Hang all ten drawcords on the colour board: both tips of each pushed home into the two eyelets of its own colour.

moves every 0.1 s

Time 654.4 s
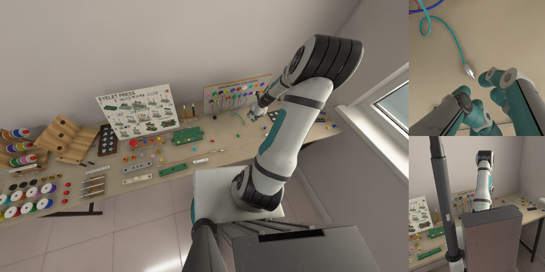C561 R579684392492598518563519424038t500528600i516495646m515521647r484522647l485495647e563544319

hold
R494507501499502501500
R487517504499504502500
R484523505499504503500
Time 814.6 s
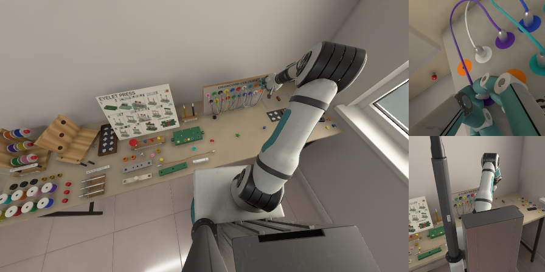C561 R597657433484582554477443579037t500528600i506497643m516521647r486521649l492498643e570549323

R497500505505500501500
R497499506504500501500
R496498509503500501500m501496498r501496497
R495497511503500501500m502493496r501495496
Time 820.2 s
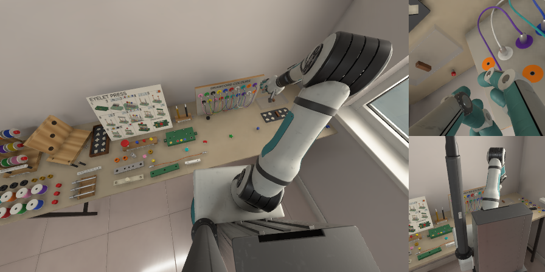C561 R596653419490585552477447582037t500528600i515495647m516521647r485521646l484495646e564540312

B499447500
B500442500
B500438500
B500434500
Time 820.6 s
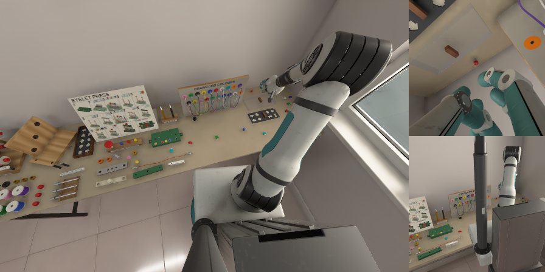C561 R595653419490585552477447582037t500528600i515495647m516521647r485521646l484495646e562540312

B500432500
B500432500
B499433500
B499435500
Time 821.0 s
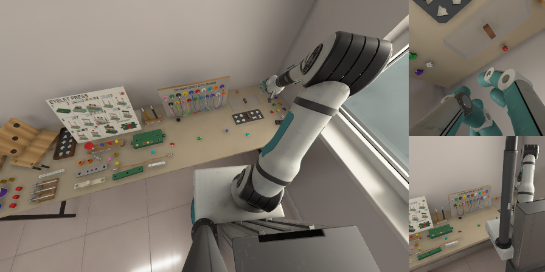C561 R595653419490585552477447582037t500528600i515495647m516521647r485521646l484495646e562540312

B500438500
B500443500
B500449501
B500456501
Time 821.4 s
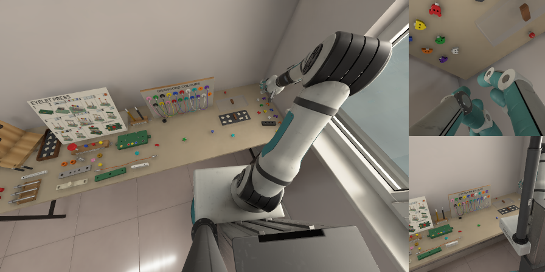C561 R595653419489585552477447582037t500528600i515495647m516521647r485521646l484495646e563540312

B500464500
B499472499
B499481500
B500491500
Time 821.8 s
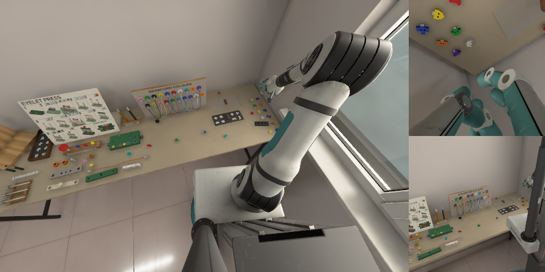C561 R594653419489585552477447582037t500528600i515495647m516521647r485521646l484495646e564540312

hold
hold
hold
hold
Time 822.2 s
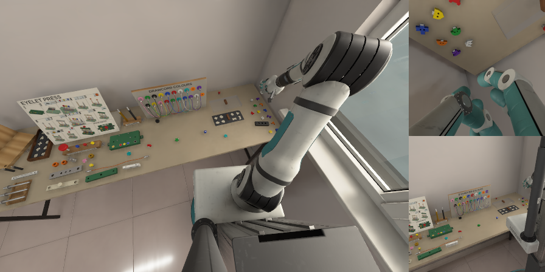C561 R595653419490585552477447582037t500528600i515495647m516521647r485521646l484495646e566540312

hold
hold
hold
hold
hold
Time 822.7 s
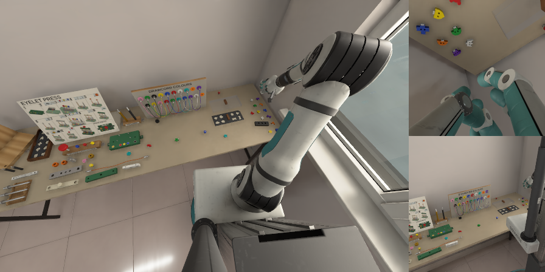C561 R595653419490585552477447582037t500528600i515495647m516521647r485521646l484495646e566540312

R489501495499502500500
R476503490499505500500
R463505485498507499500
R455506481497509499500
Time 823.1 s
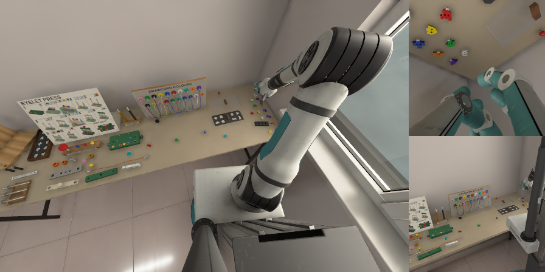C561 R583655415494586550484450585037t500528600i515495647m516521647r485521646l484495646e561537309

R452507481497509499500
R454507482497509499500
R458506484497509500500
R463505485497508500500
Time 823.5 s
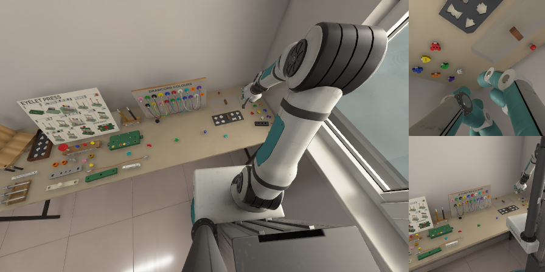C561 R564658407502588547495453588037t500528600i515495647m516521647r485521646l484495646e551533305

R466505486497507500500
R466505486497507501500
R465505486498508501500
R464505486498508500500
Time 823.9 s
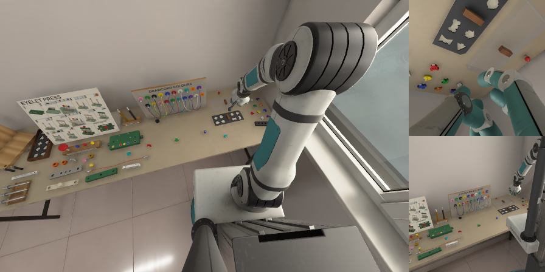C561 R549661401507590543504457590037t500528600i515495647m516521647r485521646l484495646e545532302

R460507484497508500500
R455508482496509501500
R451508480496511501500
R450508479497511501500
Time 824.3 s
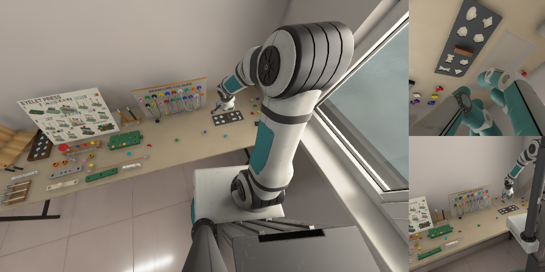C561 R529664393513592537517461591037t500528600i515495647m516521647r485521646l484495646e538532302

R450508479497511501500
R450508479496511502500
R450508478496511502500
R451508477496512502500
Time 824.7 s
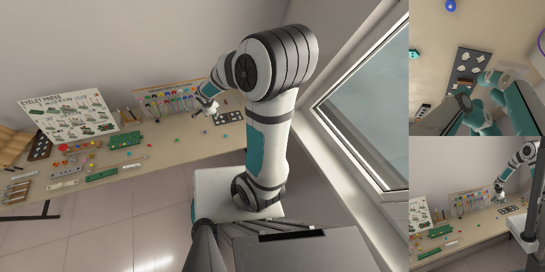C561 R507668383517594529533466588037t500528600i515495647m516521647r485521646l484495646e528534303

R451507478496512503500
R451507477496511503500
R452507476497511503500
R452507476497512503500
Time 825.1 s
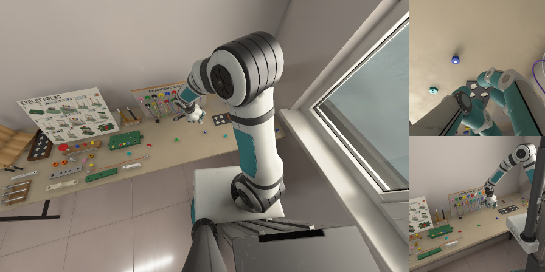C561 R485672373519596521549472582037t500528600i515495647m516521647r485521646l484495646e518537304

R452506476497512504500
R453506476497512504500
R453506475497513504500
R453507475497513504500
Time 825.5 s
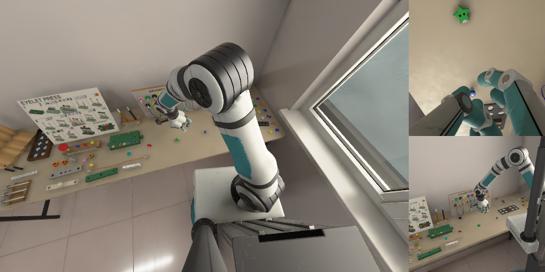C561 R464675361517598514566478572037t500528600i515495647m516521647r485521646l484495646e507541303

R454506475497512505500
R454506475497512505500
R454506475497512505500
R454507475498512505500
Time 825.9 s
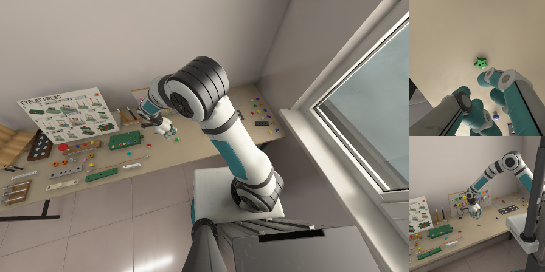C561 R443678350513599507579485559037t500528600i515495647m516521647r485521646l484495646e498547302

R454506474498513505500
R454506474498513505500
R455506475499512505500
R456506476499512505500
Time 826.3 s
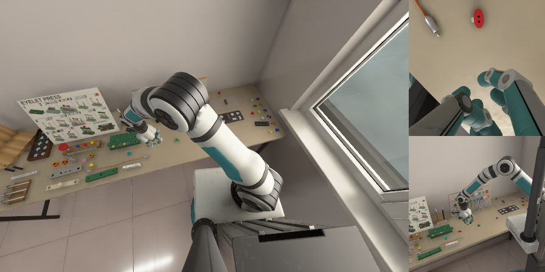C561 R422682339508600503590492543037t500528600i515495647m516521647r485521646l484495646e488553300

R459505477499511504500
R464504480499510504500
R472503483499508504500
R479502487500506503500
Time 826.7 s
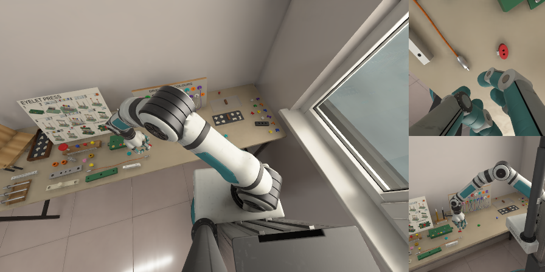C561 R408684331503600500595497530037t500528600i515495647m516521647r485521646l484495646e481559297

R488501492500503502500
R496500497
hold
hold
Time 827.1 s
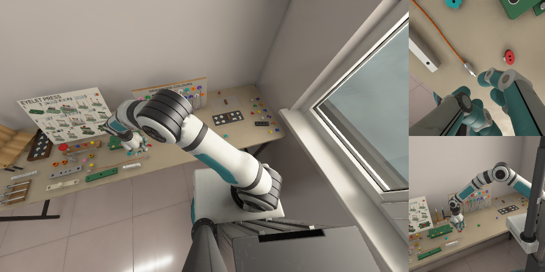C561 R405684329502600500596498529037t500528600i515495647m516521647r485521646l484495646e480561296

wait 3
R502498500
hold
R501499500
hold
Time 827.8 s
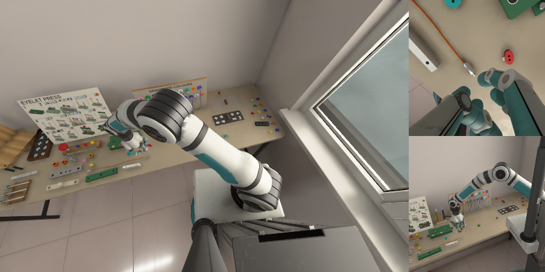C561 R405684330502600500596498529037t500528600i515495647m516521647r485521646l484495646e480561296

hold
R498508494500501500500
R496517489500502500500
R494523487500503500500
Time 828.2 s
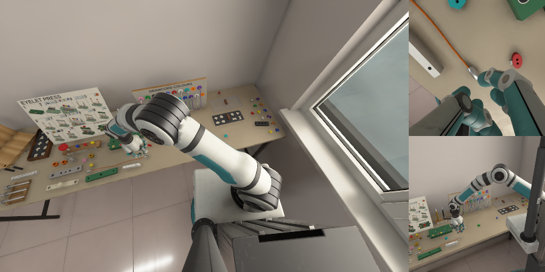C561 R404689327502600500596498527037t500528600i515495647m516521647r485521646l484495646e478563296

R495525488
R497526491501501501500
R499523495501501501500
R500517498
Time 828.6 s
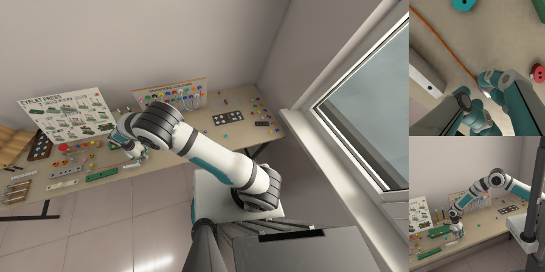C561 R402701324502600501597498525037t500528600i515495647m516521647r485521646l484495646e473570295

R501512499
hold
hold
hold
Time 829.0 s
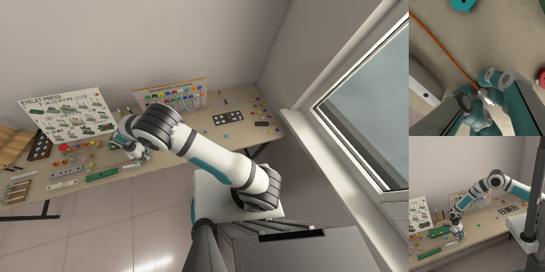C561 R402703324502600501597498524037t500528600i515495647m516521647r485521646l484495646e472572296

hold
Rm494492500r506492501
Rr506492501
Rr505493500
Rm496494499r504495498
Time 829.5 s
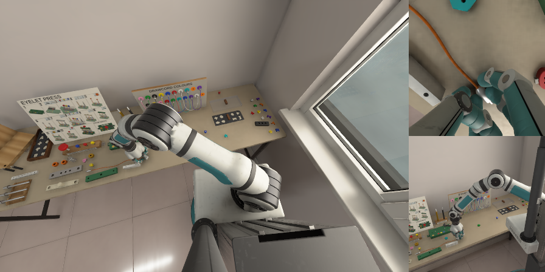C561 R402703324502600501597498524028t500528600i515495647m512515648r488514648l484495646e472571296

R501500499m494494498r506495497
Rm491494497r508495496
Rm490495495r509496495
Rm489498495r510499495
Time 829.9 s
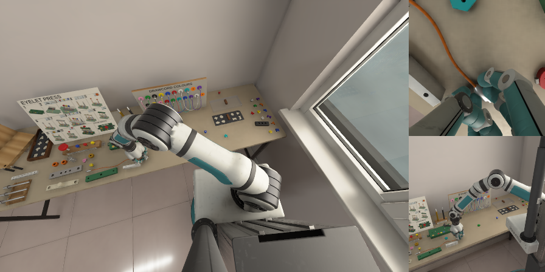C561 R402703324502600501597498525022t500528600i515495647m511510647r489510646l484495646e472572296

R501499500m489502495r512501495
hold
hold
hold
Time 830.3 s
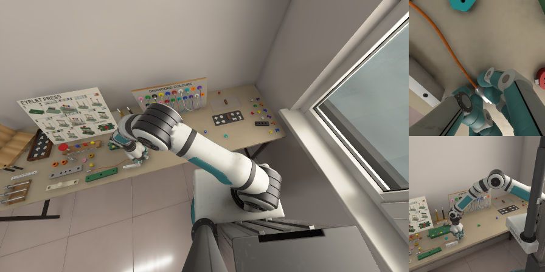C561 R402703324502600501597498524025t500528600i515495647m511513646r490513646l484495646e472572296

hold
R501486499
R500472499
R499457499500498500500
